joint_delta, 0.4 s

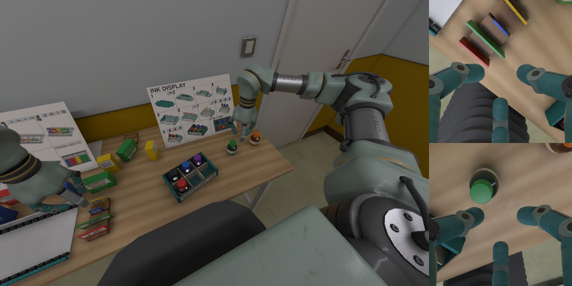R joints 96 60 -96 109 -121 107 -15, 459 -327 980, 0 1 -100, -87 -50 0, 40, tips 0 -28 146, 25 14 146, -24 14 146. L joints 106 55 -102 125 -115 104 20, 401 254 1009, 0 0 -100, 96 -26 0, 39, tips 0 28 146, 24 -14 147, -24 -14 147. Torso joints 379. Base. Head -25 47. Camera 98 -34 1413, 62 -28 -73, -42 -91 0

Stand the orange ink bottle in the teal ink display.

R514553465314507488265501t500500500i500501500m499501500 L500500500499500500500499t500499500i499500500m500500500 B500500500 E501500
